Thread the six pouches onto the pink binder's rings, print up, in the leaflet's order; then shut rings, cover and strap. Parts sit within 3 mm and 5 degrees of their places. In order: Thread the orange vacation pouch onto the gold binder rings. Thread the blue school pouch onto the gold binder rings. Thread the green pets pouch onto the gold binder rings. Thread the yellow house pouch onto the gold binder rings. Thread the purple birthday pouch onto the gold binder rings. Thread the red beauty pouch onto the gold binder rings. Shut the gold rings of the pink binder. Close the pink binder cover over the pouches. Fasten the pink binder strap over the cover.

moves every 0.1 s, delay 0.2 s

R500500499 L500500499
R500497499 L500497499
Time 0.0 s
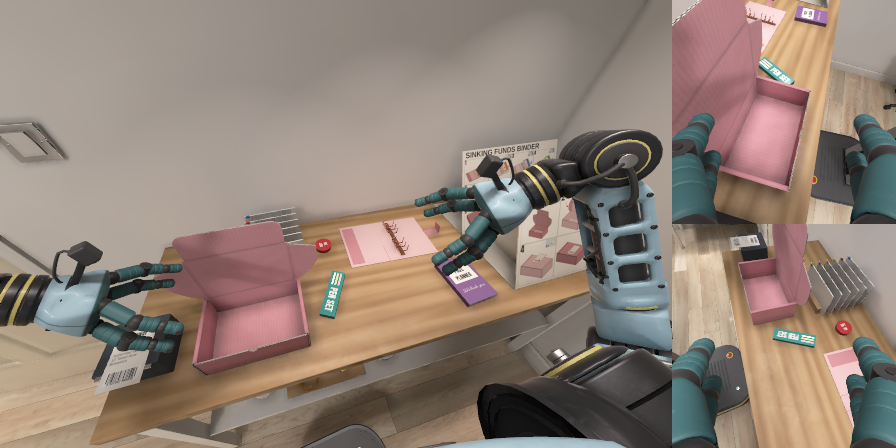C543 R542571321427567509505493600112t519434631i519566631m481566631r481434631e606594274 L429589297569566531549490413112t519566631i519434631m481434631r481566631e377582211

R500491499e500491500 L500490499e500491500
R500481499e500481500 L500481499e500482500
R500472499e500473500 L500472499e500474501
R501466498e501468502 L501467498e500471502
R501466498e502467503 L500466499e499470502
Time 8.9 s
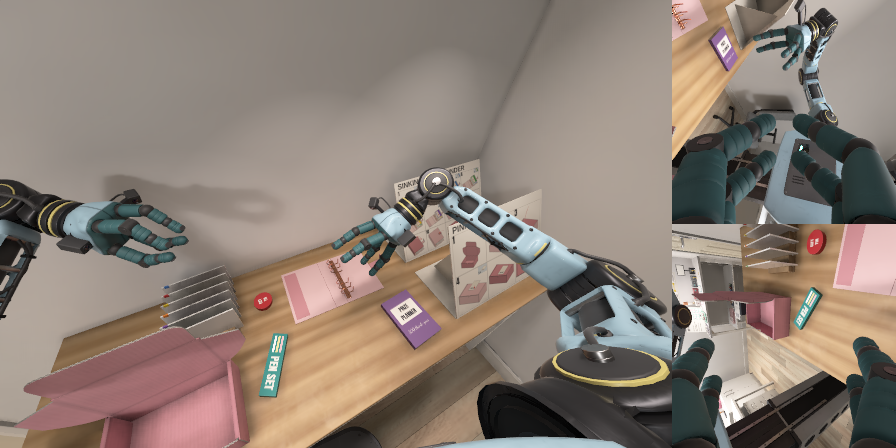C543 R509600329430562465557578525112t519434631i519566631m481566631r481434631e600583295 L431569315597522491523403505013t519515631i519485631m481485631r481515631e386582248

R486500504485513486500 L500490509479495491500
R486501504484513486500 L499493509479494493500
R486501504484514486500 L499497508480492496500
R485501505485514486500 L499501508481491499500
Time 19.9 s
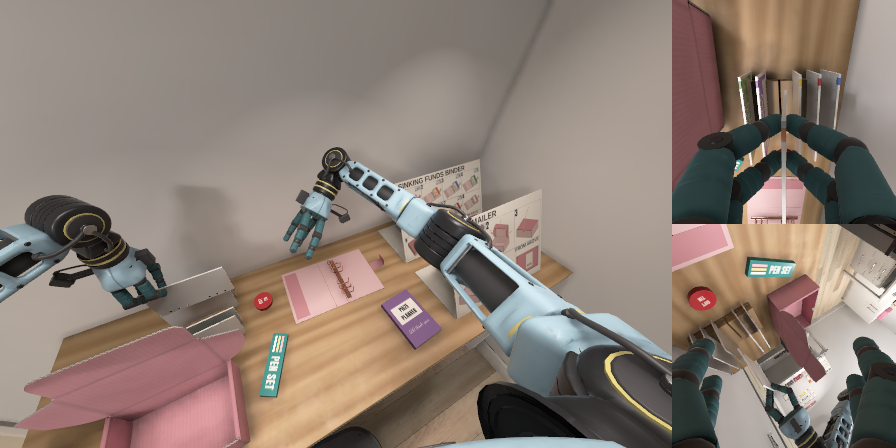C543 R475604343454562437532445423112t519434631i519566631m481566631r481434631e550576319 L402612317494600507458491590000t519507630i519493630m481493630r481507631e378563242

L548497511514514513500t500487494i500522487
L544494505513514513500
L541492502513514513500
L539491499513515514500
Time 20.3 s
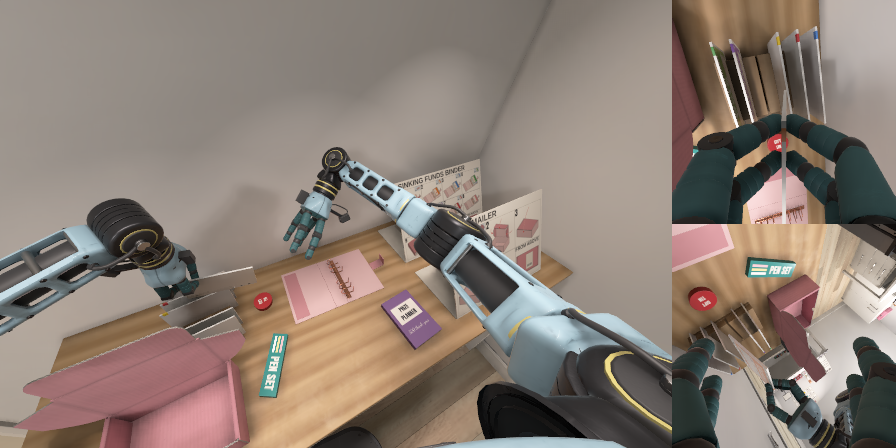C543 R475604343454562437532445423112t519434631i519566631m481566631r481434631e550576318 L417611322481595525475471592000t519507630i519493630m481493630r481507631e381564248

L538490498513515514500
L538490498512515514500
L538490498512514514500e513497520
L538490498512514514500e514495521
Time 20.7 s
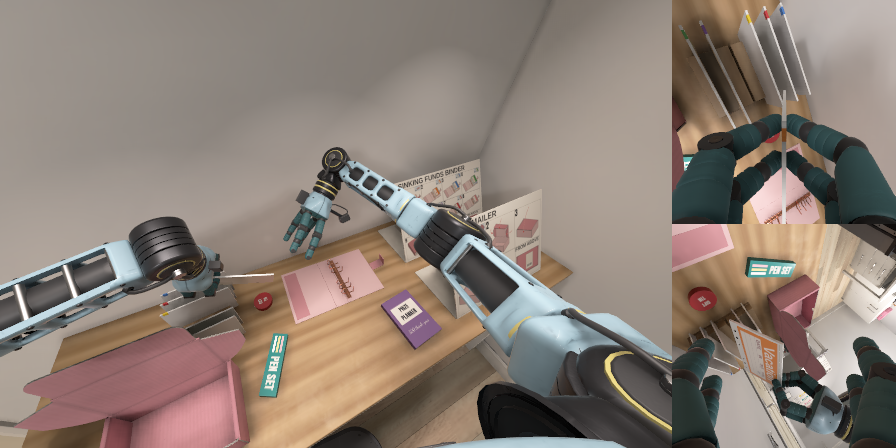C543 R475604343454562437532445423112t519434631i519566631m481566631r481434631e549576318 L430608323472586542497455589000t519507630i519493630m481493630r481507631e384564253

L538491498513514514500
L538490498512514514500
L538491498512514513500e521490524
L537490498512515514500e524480525
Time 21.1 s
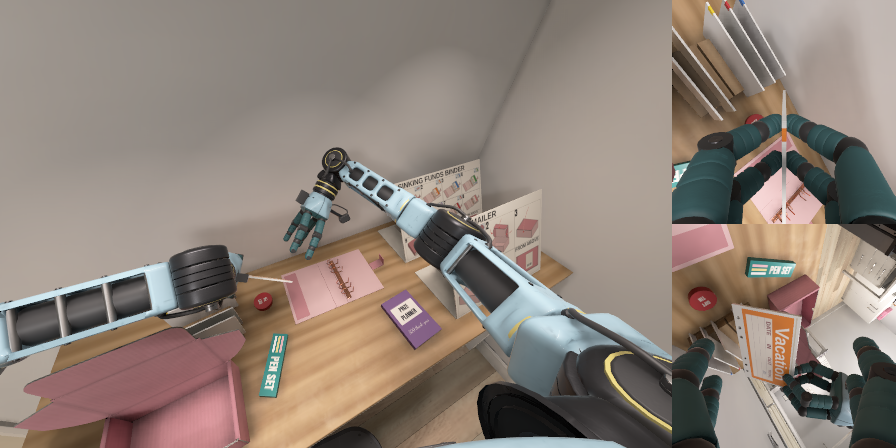C543 R475604343454562437532445423112t519434631i519566631m481566631r481434631e549576318 L442605323467574558519444581000t519507630i519493630m481493630r481507631e390563260

Re497500500 L535491498512514513500e525471525
L530492498510512512500e524473521
L523494498508509509500e521479516
L514496498505506505500e513486509
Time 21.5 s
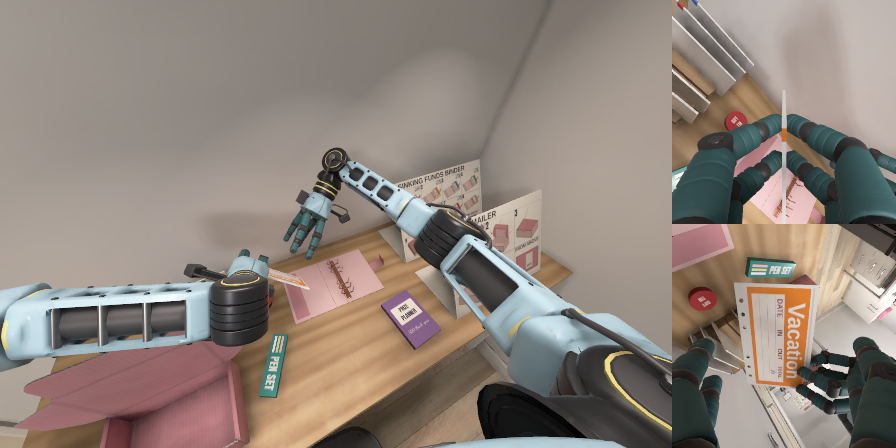C543 R475604343454562437532445423112t519434631i519566631m481566631r481434631e549576318 L454602323467560573540439568000t519507630i519493630m481493630r481507631e398555268

Le505493503
hold
hold
hold
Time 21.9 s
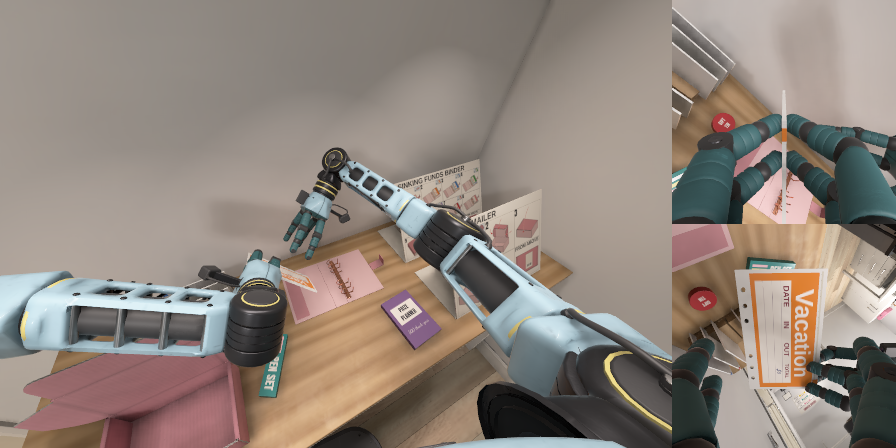C543 R475603343454562437532445423112t519434631i519566631m481566631r481434631e549576318 L457600323469555577546438563000t519507630i519493630m481493630r481507631e401551271

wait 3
L499500499
hold
hold
L499500498500500501500
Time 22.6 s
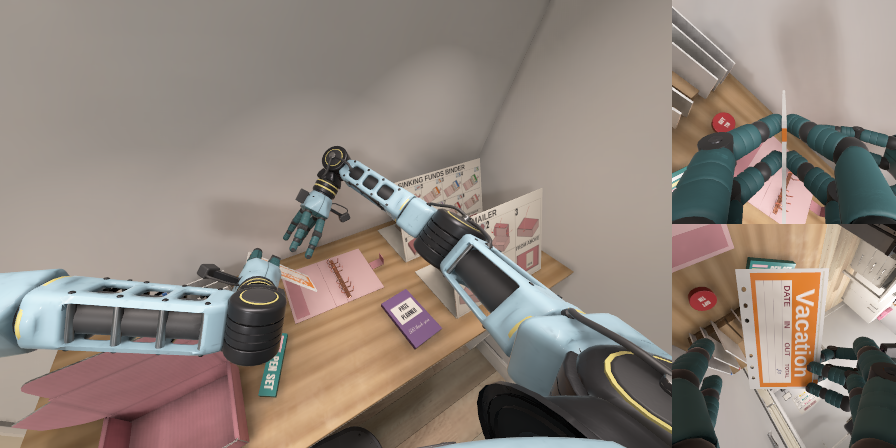C543 R475603343454562437532445423112t519434631i519566631m481566631r481434631e549576318 L457600323469556577546438563000t519507630i519493630m481493630r481507631e401551270

hold
hold
L500499499
R499501496
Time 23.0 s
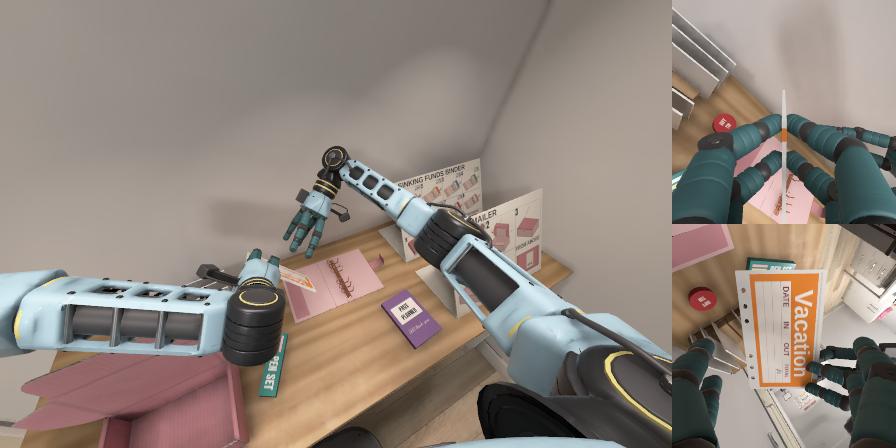C543 R475603343454562437532445423112t519434631i519566631m481566631r481434631e549576318 L457600322468555577546438563000t519507630i519493630m481493630r481507631e401551270

R496505493500499500500
R491511487500499499500
R485517481500498499500
R483521478
R483520479499499499500
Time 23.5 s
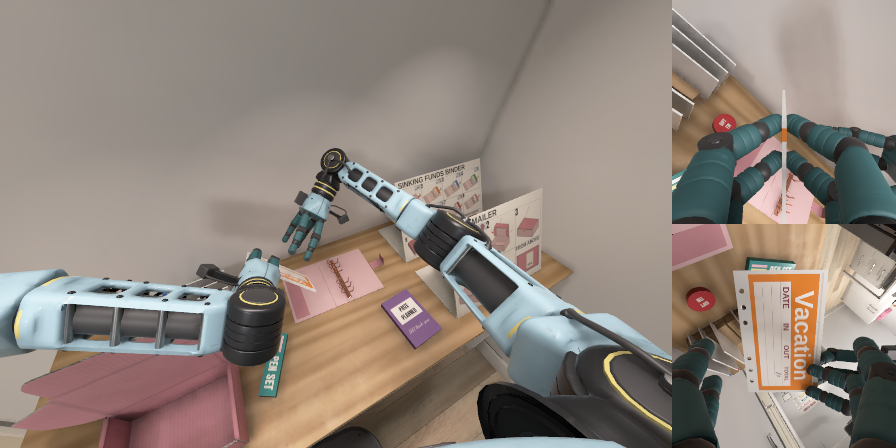C543 R473605341455562436532445423112t519434631i519566631m481566631r481434631e549577318 L457600323468555577546438563000t519507630i519493630m481493630r481507631e401551270

R487517482
R490513484
R493510487
R495507490
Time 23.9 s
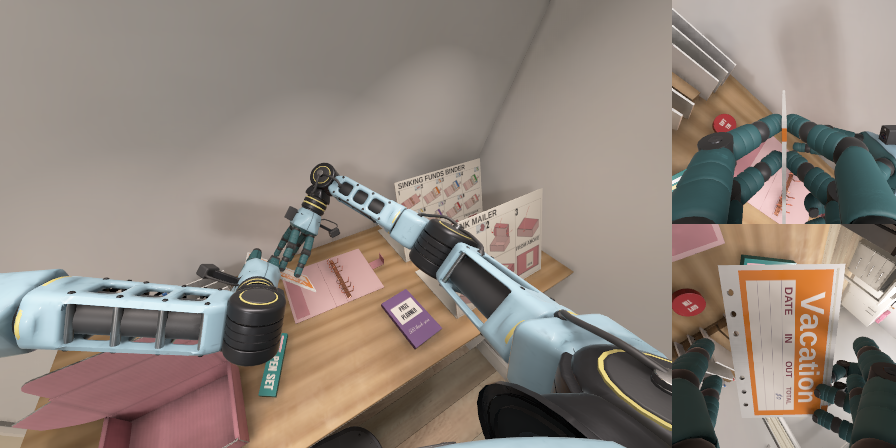C543 R468612335456562435532443424112t519434631i519566631m481566631r481434631e547581316 L457600323468555577546438563000t519507630i519493630m481493630r481507631e401551270

R497504494
hold
hold
R500500498
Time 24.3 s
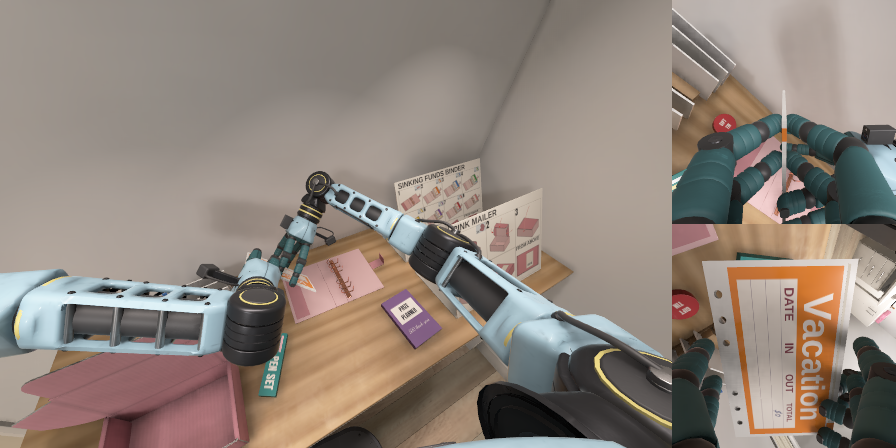C543 R466614332456562435532444424112t519434631i519566631m481566631r481434631e547582316 L457600323468555577546438563000t519507630i519493630m481493630r481507631e401551270

Rt500511500i500489500m500489500r500511500
Rt500504502i500495502m500495502r500505502
Rt500503499i500498499m500498499r500502499
Rt500501500i500501500m500501500r500500499
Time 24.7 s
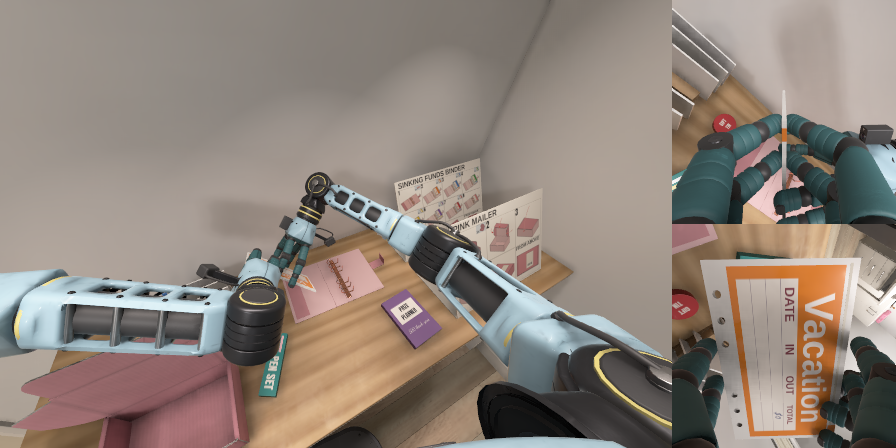C543 R466614332456562435532443424104t519440632i519560632m481560632r481440632e547583316 L457600323468555577546438563000t519507630i519493630m481493630r481507631e401551270

Rt500508501i500491502m500491502r500510502
Rt500513502i500482503m500482503r500518503
Rt500515502i500478503m500478503r500522503
Rr500520503
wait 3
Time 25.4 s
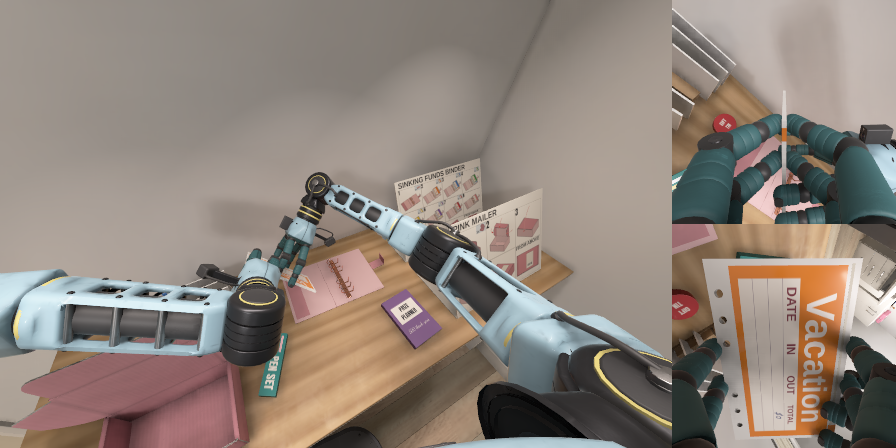C543 R466614332456562435532443424100t519442631i519558633m481558633r481442632e547583316 L457600323469555577546438563000t519507630i519493630m481493630r481507631e401551270

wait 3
L501499499t500494497i500512494m500512494r500488494
L501499498t500499500i500499500m500501500r500501500e501494501
Lt500502500i500498500m500498500r500502500
L501498497t500504500i500496500m500496500r500504500
R500500498 L503494491t500506500i500495500m500494500r500506500e504489501
R500498500 L505490485500499499500t500506500i500495500m500494500e505481501
R505493506501500500500 L501489482498497497500m500496500e502478498
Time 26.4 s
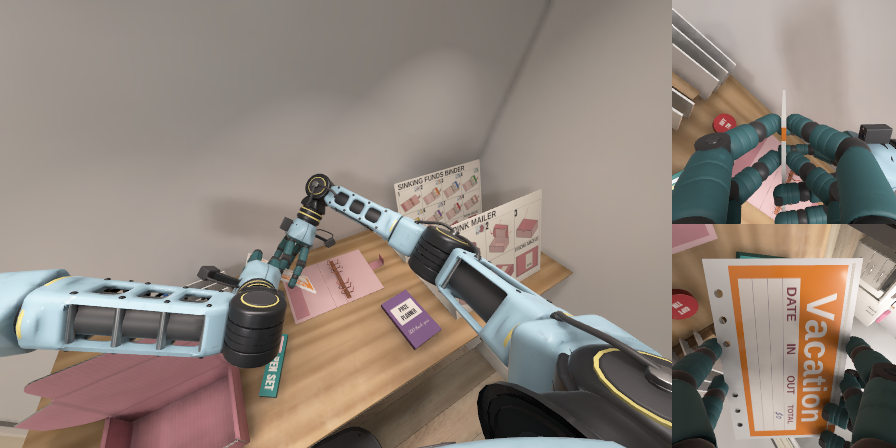C543 R466616332456562435532443424100t519442631i519559633m481558633r481442632e547583316 L457601322468555577546438563004t519510631i519490631m481490631r481510631e401550271

R512485514 L493492484495494494500t500501500e493484492
R521479524502500501500 L480499491492490491500
R528477529503499502500 L470506498489488488500
R533489524506495504500 L464511503488486487500
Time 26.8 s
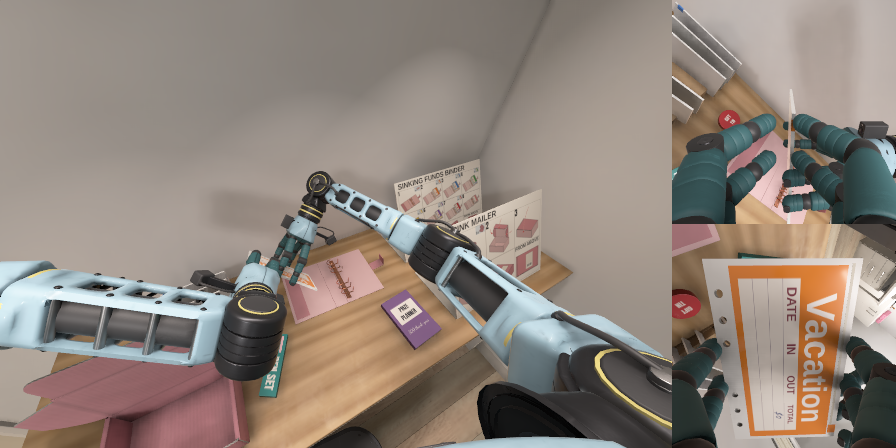C543 R469612336456562436533444424100t519442631i519559633m481558633r481442632e547580317 L455598317468560573539438568013t519515631i519485631m481485631r481515631e400544269

R536506514509490504500 L462513505488486486500
R539524502512485505500 L461513505488485486500
R540534495513483506500 L462513505488486486500
R541540491514481506500 L461512505488485486500
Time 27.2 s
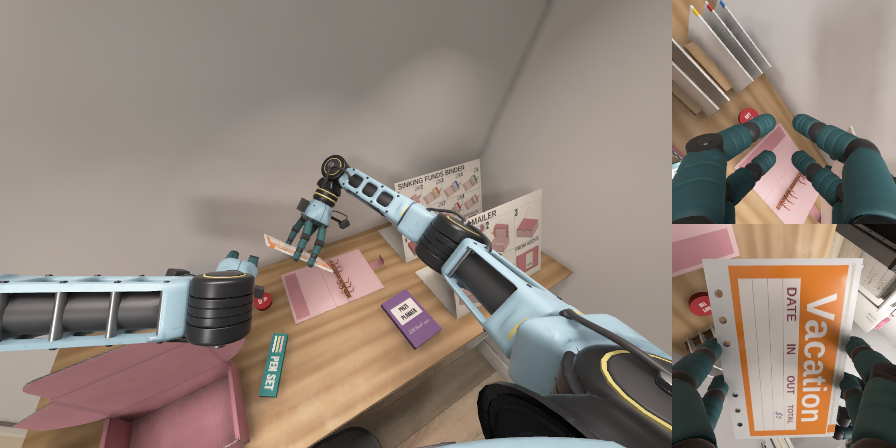C543 R481611342458566438542453422100t519442631i519559633m481558633r481442632e553578317 L443602318468575558518445581013t519515631i519485631m481485631r481515631e391547260

R541541490514481506500 L462513506488486486500
R541542490515480506500 L461513506488485486500
R541542490514481506500 L460513506488486486500
R540541491514480506500 L460513506488486486500
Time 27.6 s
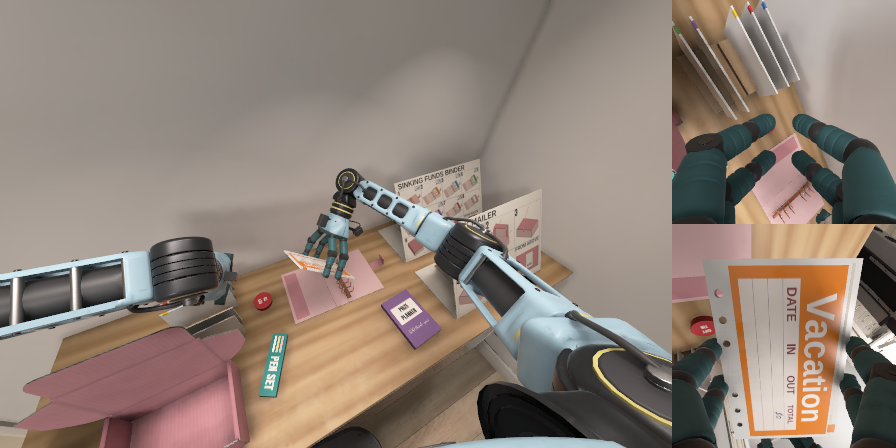C543 R492623340465572440558467426100t519442631i519559633m481558633r481442632e564583315 L432606320472585544499454589013t519515631i519485631m481485631r481515631e384550253

R539539493514481505500 L458513507488486486500
R535534497514480505500 L456513509488486487500
R532528502514481504500 L452512512489487488500
R527520508514480504500 L448512515489488489500
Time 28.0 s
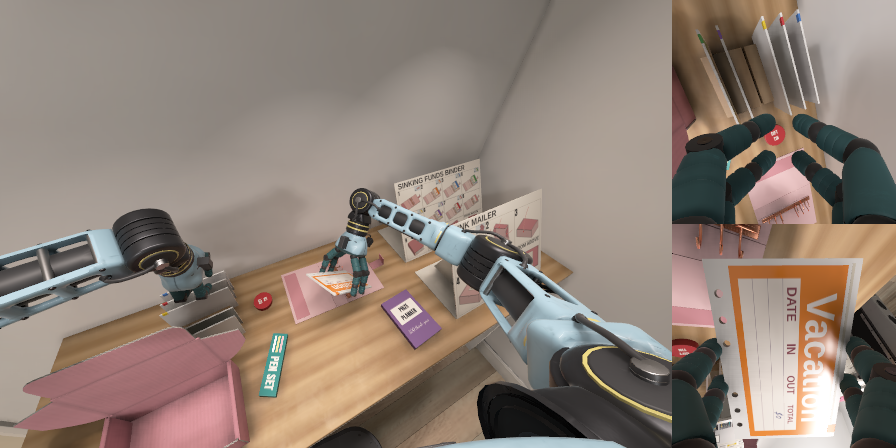C543 R506637338473580446576483437100t519442631i519559633m481558633r481442632e574586311 L419611322481594527478469592013t519515631i519485631m481485631r481515631e381553248

R523513514514480503500 L445511518490489489500
R517505520514479502500 L442511520490490490500
R514500524514480502500 L441512521490491492500
R512496527514480501500 L447517519492492493500
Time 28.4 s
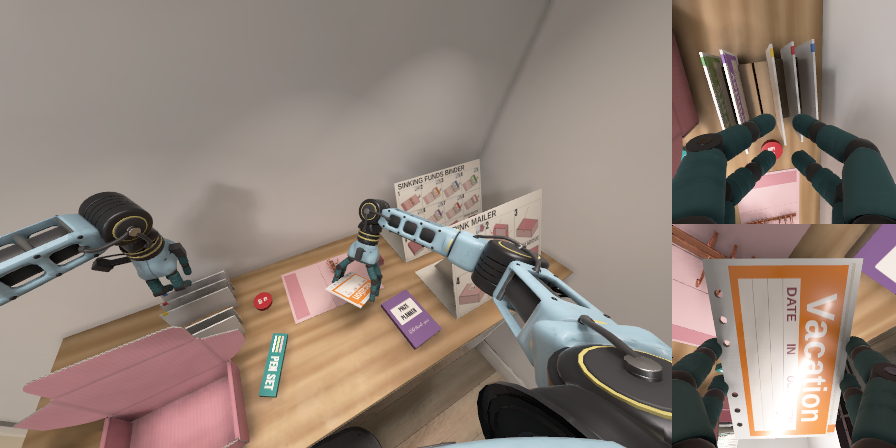C543 R515644341481587454589496454100t519442631i519559633m481558633r481442632e577585310 L402615328491599511462486591013t519515631i519485631m481485631r481515631e381556249

R511494529514480501500 L457525515493494495500
R511494529514479501500 L473535510496496497500
R511494529514479501500 L485543505
R511494528514479501500 L494541501500499501500
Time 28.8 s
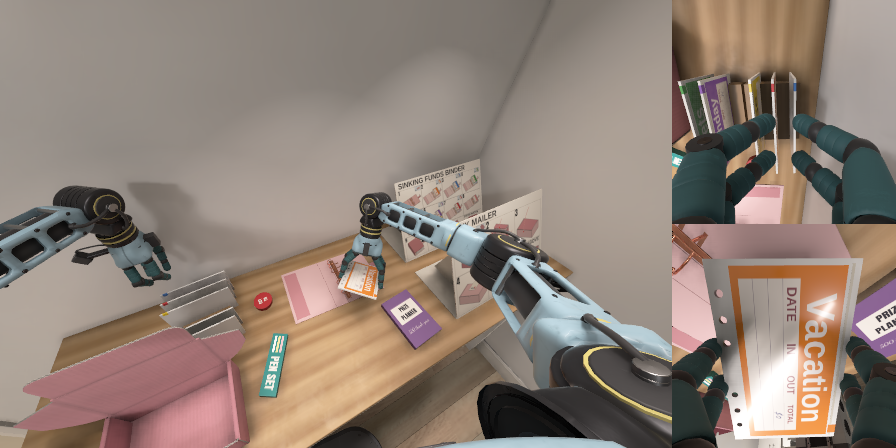C543 R520644352490593466598503479100t519442631i519559633m481558633r481442632e575582312 L384623334501600500453500588013t519515631i519485631m481485631r481515631e387560257

R511494528515480501500 L498534499
R511493528515480501500 L501520499
R511494528514480501500
R511495528514480501500 L501502499
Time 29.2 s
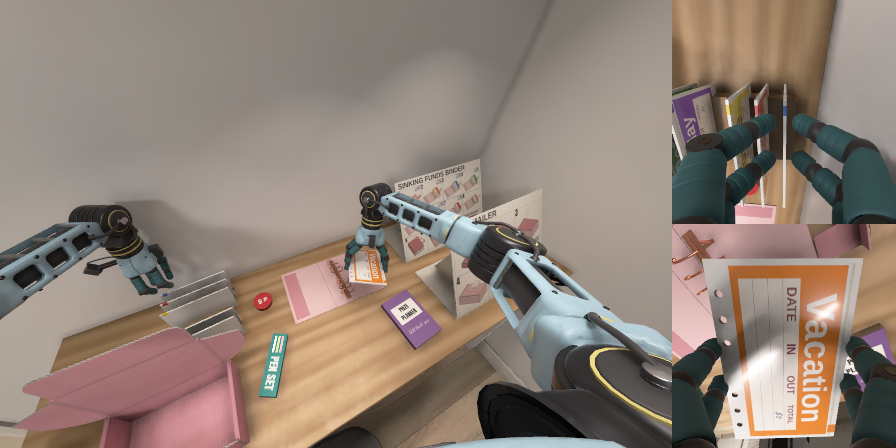C543 R523642362495598480600506504100t519442631i519559633m481558633r481442632e575580313 L382636335500600499452501588013t519515631i519485631m481485631r481515631e390565260

R510498527514480501500
R508510523512481500500
R505522518510484499500
R502529512507488498500
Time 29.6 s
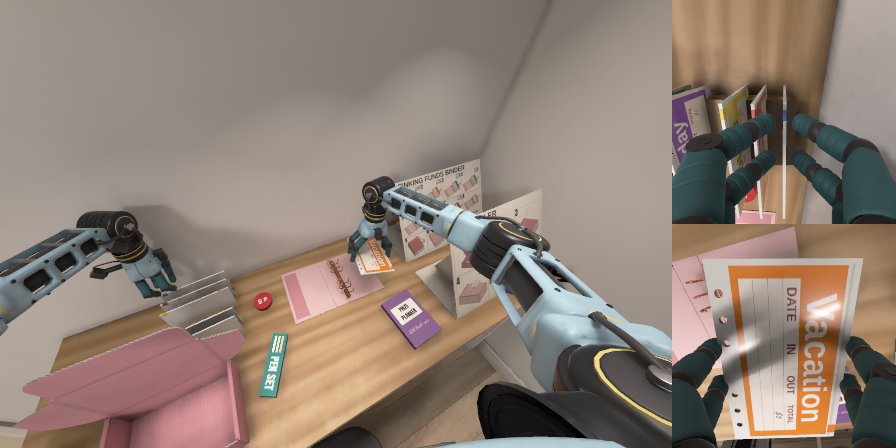C543 R526641370497600492597505525100t519442631i519559633m481558633r481442632e575578314 L382636335500600500452500588013t519515631i519485631m481485631r481515631e390565260

R500529506505491499500
R500520502503495499500
hold
L501499498
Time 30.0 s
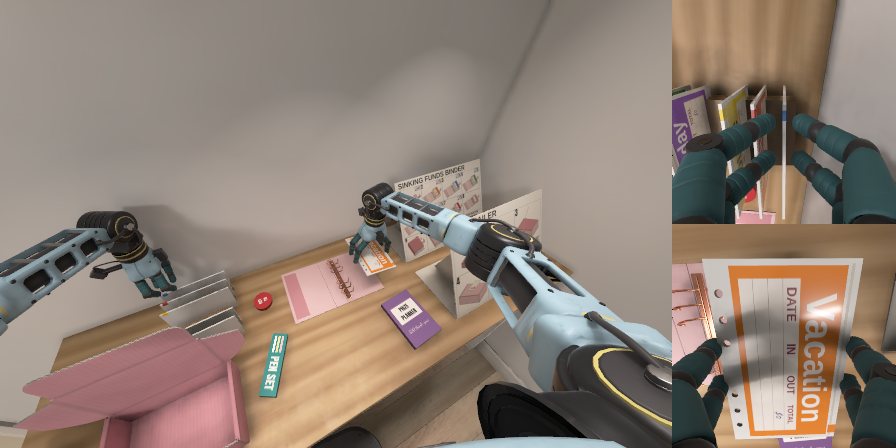C543 R527650375499600499592501538100t519442631i519559633m481558633r481442632e572581314 L382636335500600500452500588013t519515631i519485631m481485631r481515631e390565260

hold
R500500499
hold
hold
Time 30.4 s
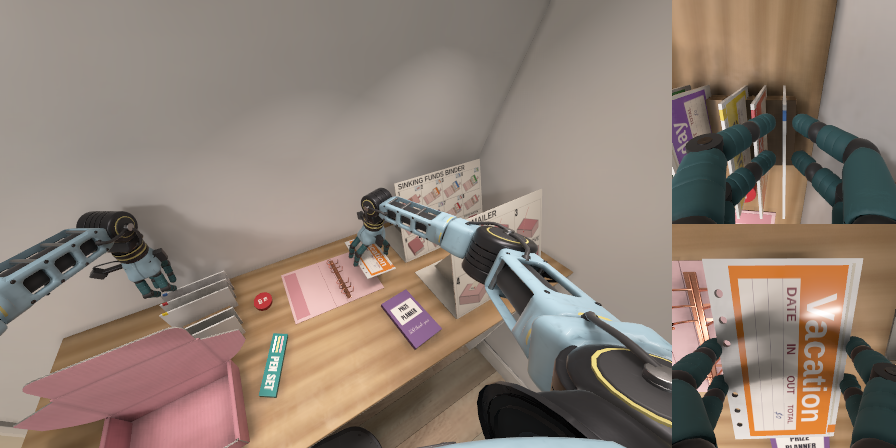C543 R527652375500600500592500540100t519442631i519559633m481558633r481442632e572581314 L382636335500600500452500588013t519515631i519485631m481485631r481515631e390565260

hold
hold
hold
L501499498
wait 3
R497502497
R493506495
R486512492501500499500
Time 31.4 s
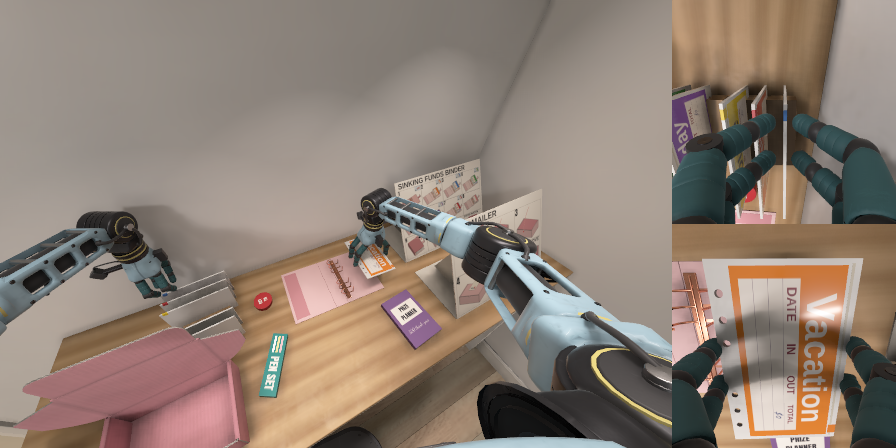C543 R527652375500600500592500539100t519442631i519559633m481558633r481442632e571581314 L382636335500600500452500588013t519515631i519485631m481485631r481515631e390565259

R481516489
R477519488
R478519488501500499500
R484516492
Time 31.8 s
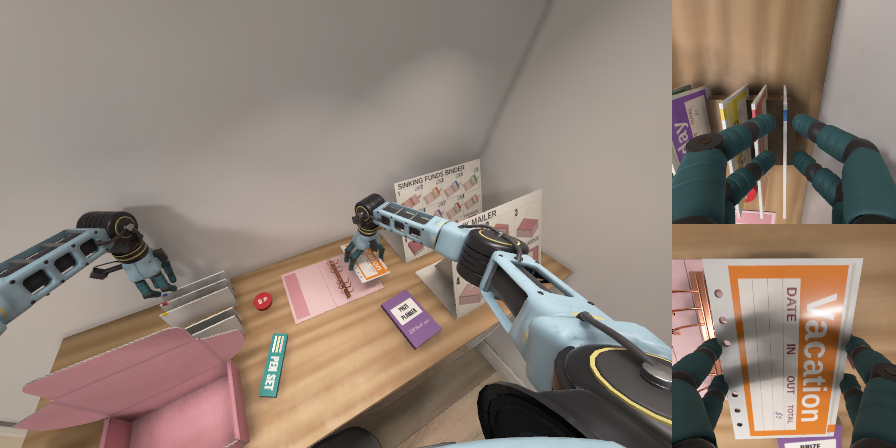C543 R522657373501600501592499539100t519442631i519559633m481558633r481442632e568583314 L382636335500600500452500588013t519515631i519485631m481485631r481515631e390565259

R491512494
hold
hold
R501500499
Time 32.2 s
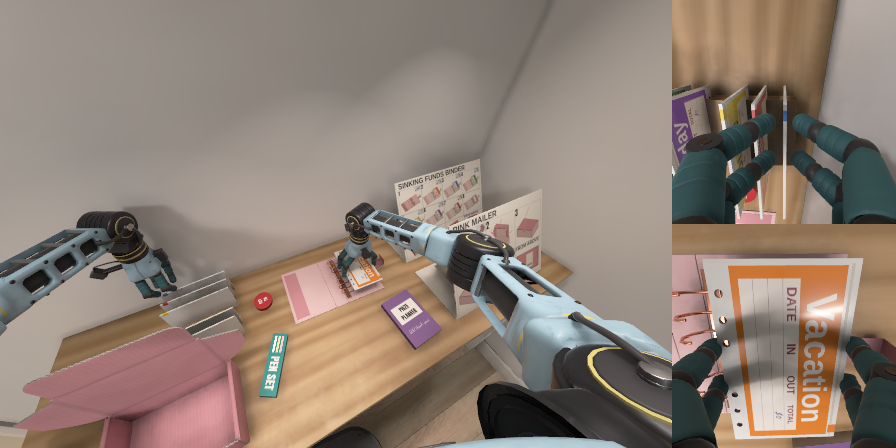C543 R517662371501600501592498539100t519442631i519559633m481558633r481442632e565586313 L382636335500600500452500588013t519515631i519485631m481485631r481515631e390565259

Rt500514503r500518503
hold
hold
L501504499
R501500499 L500510499
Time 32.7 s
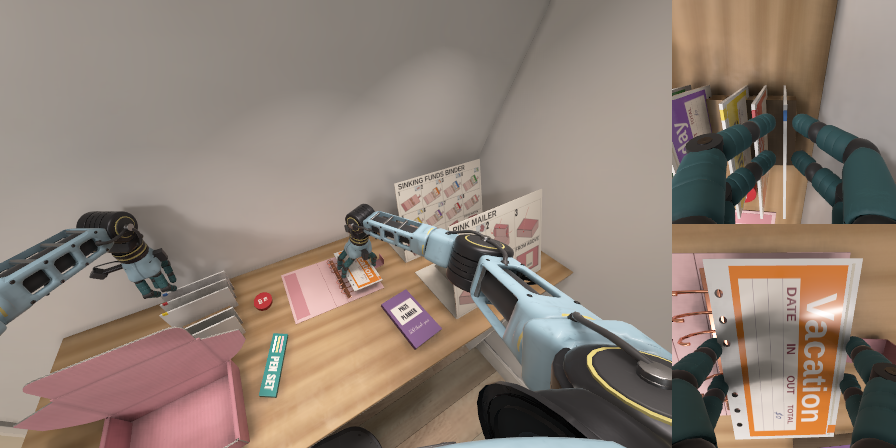C543 R517662371501600501592498539100t519442632i519558633m481558633r481442632e565586313 L382636335500600500452500588013t519515631i519485631m481485631r481515631e390565259

L500515499
L500516499
R500501499 L500515499
R500502499 L500513499501501500500
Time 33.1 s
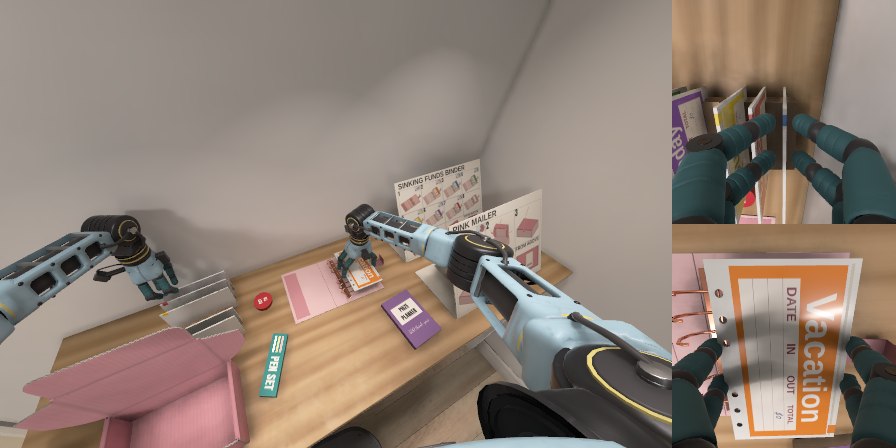C543 R517662371501600501592498539100t519442632i519558633m481558633r481442632e565586313 L382640335500600500452500588013t519515631i519485631m481485631r481515631e391567260

R500504499499500500500 L501511499
R501506499 L501507499
R501509499499500502500 L501504498500500500500
R502510499499500504500 Lt500496500i500504500m500505500r500495500
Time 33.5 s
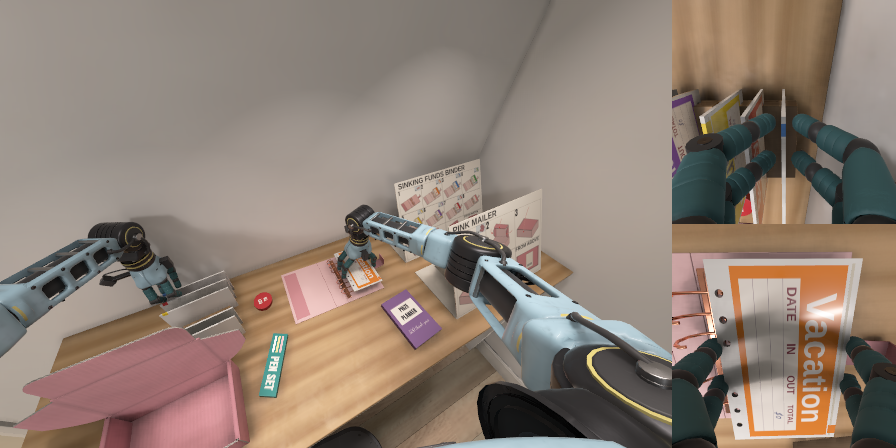C543 R517664371501600500592499539100t519442632i519558633m481558633r481442632e564586313 L382645335500600500453500588013t519515631i519485631m481485631r481515631e392569261

R501509499499500505500
R501507499499500504500 Lt500496500i500504500m500505500r500495500
Lt500496500i500504500m500505500r500495500
Lt500496500i500504500m500505500r500495500
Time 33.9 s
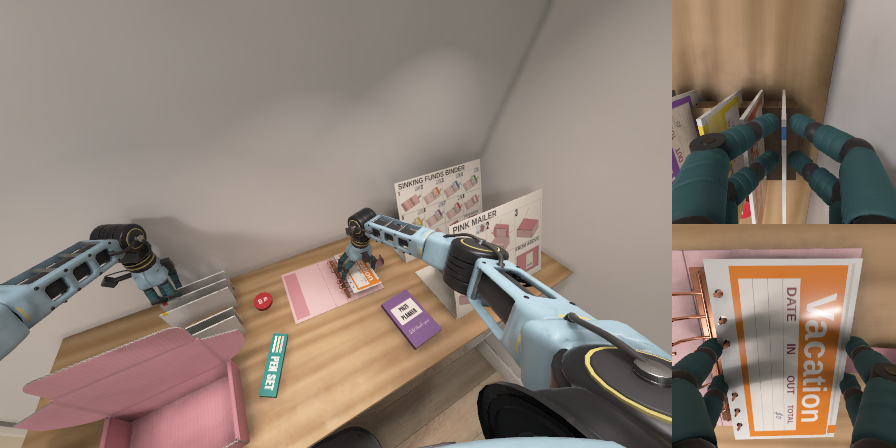C543 R517667371497600499592503539100t519442632i519558633m481558633r481442632e563588313 L382645335500600500453500588006t519511631i519489631m481489631r481511631e392569261

R500500499 Lt500496500i500504500m500505500r500495500
Lt499500500i500501500m500501499r500499499
Lt500496498i500508497m500509496r500492496
Lt500491496i500515493m500516492r500485492
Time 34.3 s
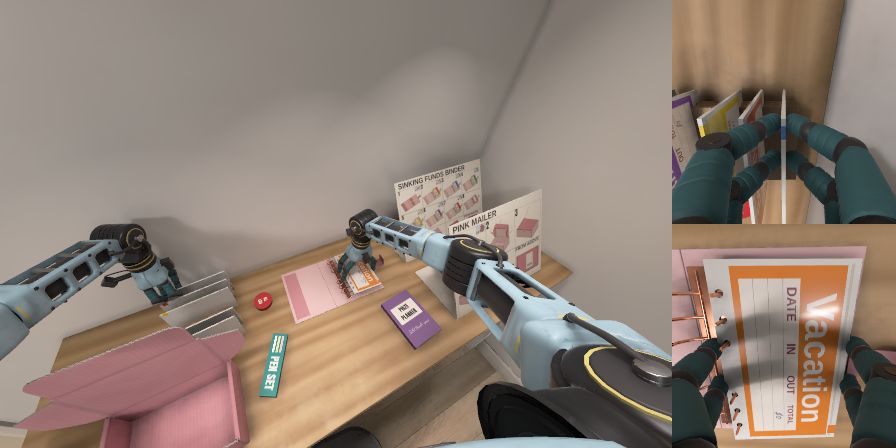C543 R517667371496600499592504539100t519442632i519558633m481558633r481442632e563588313 L382645335500600500453500588001t518508631i519491631m481491632r481508632e392569261

Lt500488494i500519490m500520490r500480490
Rt500507501i500490502m500490502r500509502 L500496499i500517491r500481490
Rt500499500i500499500m500499500r500499500 L500491499m500518490
Rt500498500i500502500m500502500r500498500 L500479499i500517491
R501499499t500496500i500504500m500504500r500496500 L500466499
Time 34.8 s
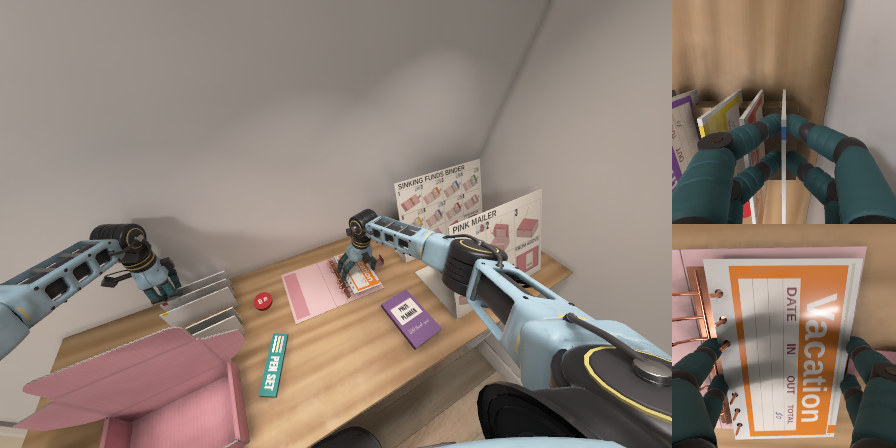C543 R517667371496600499592504539102t519442632i519559632m481559632r481441632e563588313 L382644335500600500453500588000t518507630i519493631m481493631r481507631e392569261

R502499499t500490497i500511496m500511496r500490497 L500451499
Rt500489497i500512495m500513495r500488496 L501440499
R502500499t500492497i500507496m500508496r500488494 L503434497
R502499500i500503499m500503499r500495498 L507434496501501501500
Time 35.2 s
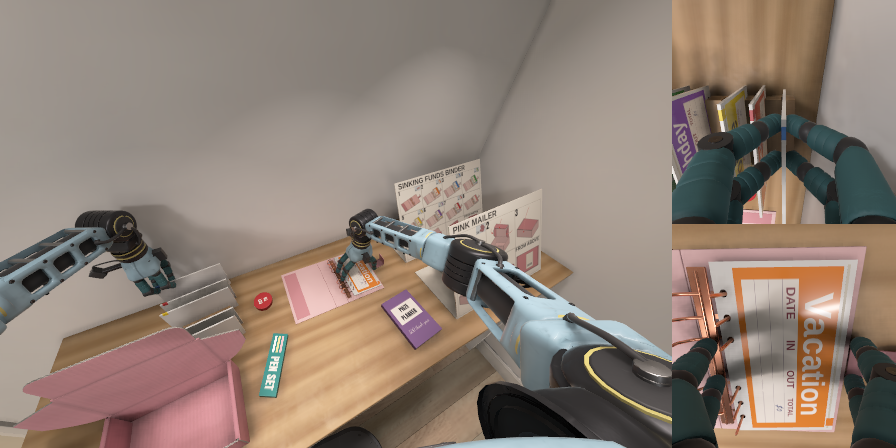C543 R518667371496600499592504539112t519432630i519568630m481568630r481433630e563588313 L382631335500600500452500588000t518507630i519493631m481493631r481507631e389563259

R502497500r500499500 L519447491503502503500
R501492499r500501501 L537467484505505505500
R501485498 L553486478508507507500
R502476499r500501500 L562497474510509508500e487494479
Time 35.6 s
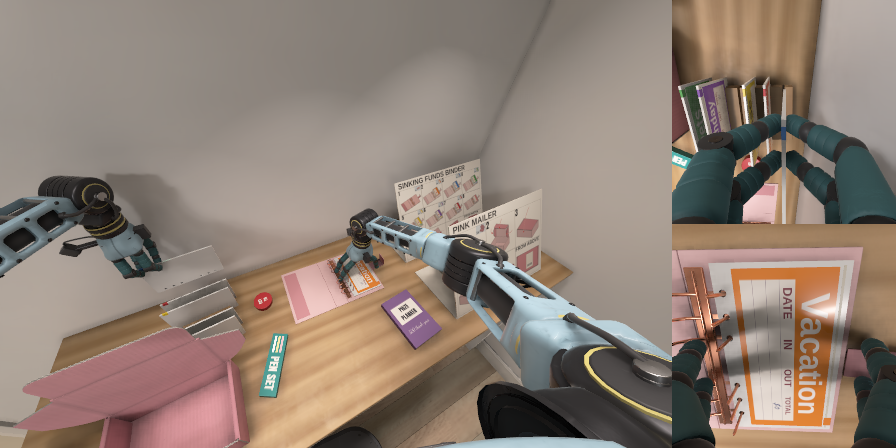C543 R518667371496600499592504539112t519429628i519571628m481571628r481428628e563587313 L387613333497600504454495589000t518507630i519493631m481493631r481507631e385556254

R507465501500501499500 L564501475511511509500
R516455504500502498500 L562501478511512510500
R524449505499504497500t500501501i500496502m500495502r500504502 L558499482511513511500
R527449503496508499500t500506502i500489504m500488504r500511504 L553496487512513512500
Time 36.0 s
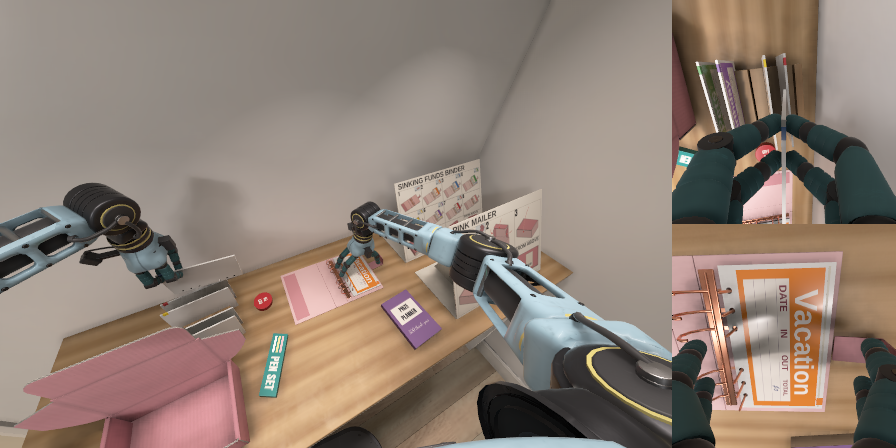C543 R520657372497600500592503539112t519429628i519571629m481571629r481429628e568584314 L406612326487598517466479592000t518507630i519493631m481493631r481507631e380554247

R522457497493512500500t500505502i500496502m500495502r500505502 L549493491512514513500
R511472487490516500500t500504502i500494502m500494502r500505502 L545492494512515513500
R501487478488518499500t500501501i500501500m500502500r500499500 L542491496512515514500
R493497473487519499500 L540491497513515514500
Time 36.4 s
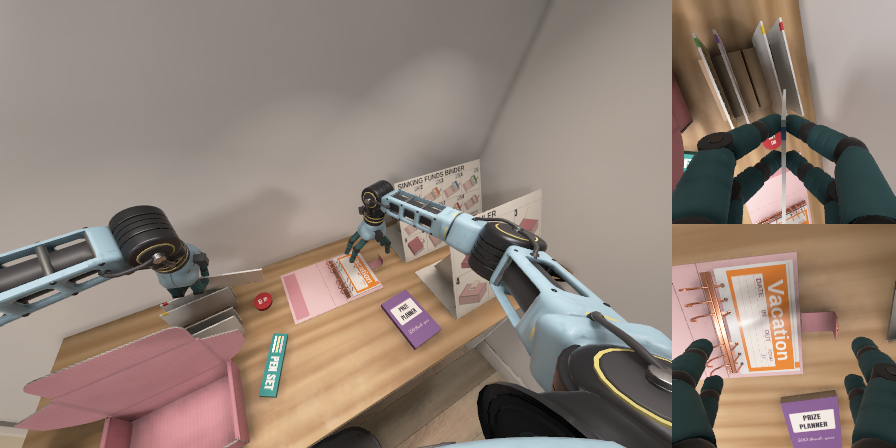C543 R527643372497600494596504528112t519434630i519565631m481564631r481436631e574578314 L423610323476591533485463592000t518507630i519493631m481493631r481507631e382553250

R490502471486520499500 L539490498513515515500e517493523
R490504470486520499500r500499500 L539489498513515515500e520492525
R490504469486520499500 L539489498513515515500e521492525
R490504469486520499500 L540490497513515514500e523493525
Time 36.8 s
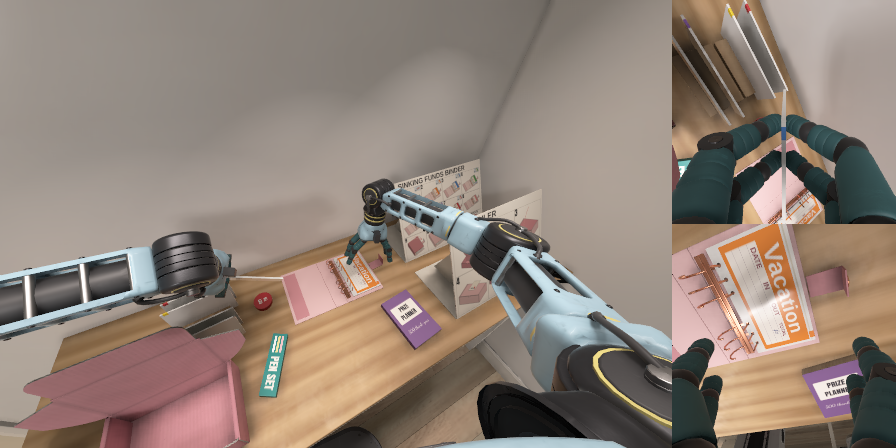C543 R524642363495598480600506504112t519434631i519566631m481566631r481434631e575580313 L436607323469580551508449586000t518507630i519493631m481493631r481507631e387551257

R489504469486520499500 L540490497513516514500
R489504469486520498500 L539491497513516515500
R489504470486520498500 L535491498512514514500
R489504470487520499500 L529492498510511511500
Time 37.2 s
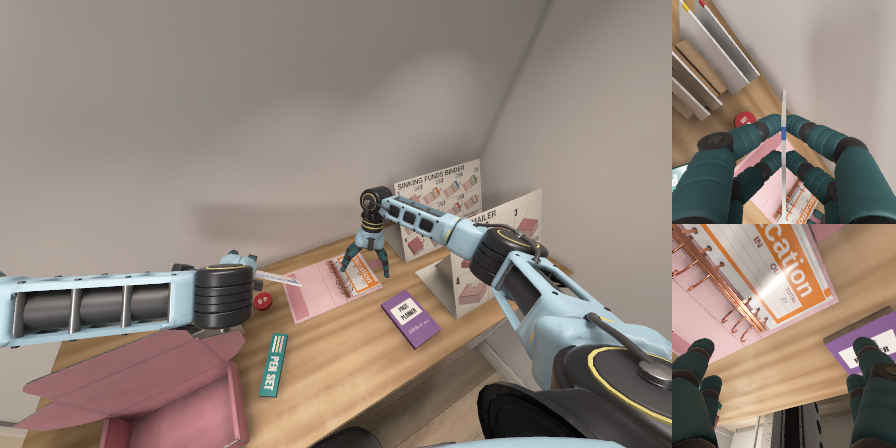C543 R520644352490594467598503481112t519434631i519566631m481566631r481434631e575582312 L449603323467566567532440574000t518507630i519493631m481493631r481507631e395548266

R489502471487520499500 L520495498507508507500
R487500472486520499500 L511497498
R484495476486520498500 L504499498502502502500
R480489481486520497500
